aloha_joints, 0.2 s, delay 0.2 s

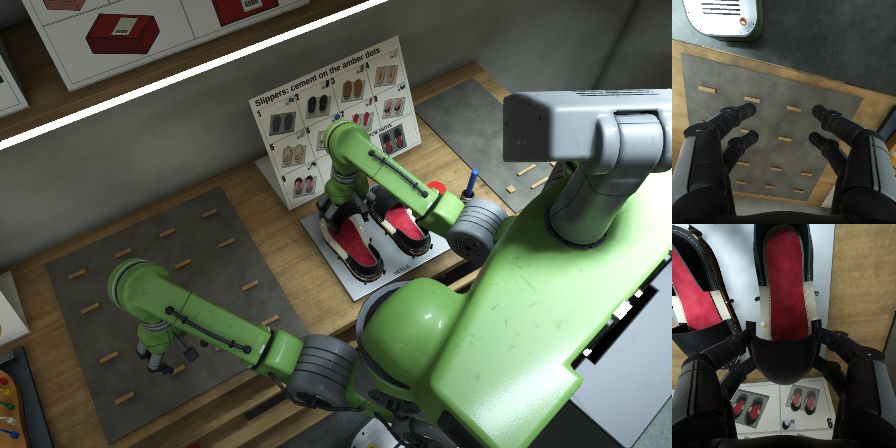R joints -16 -12 73 51 59 -147 0, 490 -82 99, 0 -1 -100, 27 96 -1, 62, tips 18 -39 146, 18 39 146, -18 39 146, -18 -39 146. L joints 29 -19 96 41 107 163 -11, 437 392 183, 0 0 -100, 0 100 0, 62, tips 19 39 147, 18 -39 147, -18 -39 146, -18 39 147. Torso joints 740. Base. Camera -42 431 1192, 40 -37 -84, -68 -74 0
[0.498, -0.331, 1.677, 0.712, 1.862, 2.841, -0.201, 0.49, 0.019, 0.039, 0.147, 0.018, -0.039, 0.147, -0.018, -0.039, 0.146, -0.018, 0.039, 0.147, -0.278, -0.217, 1.277, 0.893, 1.023, -2.558, 0.005, 0.49, 0.018, -0.039, 0.146, 0.018, 0.039, 0.146, -0.018, 0.039, 0.146, -0.018, -0.039, 0.146, 0.740, 0.000, 0.000, 0.000]

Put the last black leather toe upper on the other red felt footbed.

[0.499, -0.331, 1.679, 0.709, 1.862, 2.842, -0.202, 0.50, 0.019, 0.039, 0.147, 0.018, -0.039, 0.147, -0.018, -0.039, 0.146, -0.018, 0.040, 0.146, -0.296, -0.196, 1.167, 0.931, 0.930, -2.431, -0.143, 0.38, 0.018, -0.025, 0.144, 0.018, 0.018, 0.142, -0.018, 0.018, 0.142, -0.018, -0.019, 0.143, 0.739, 0.000, 0.000, 0.000]
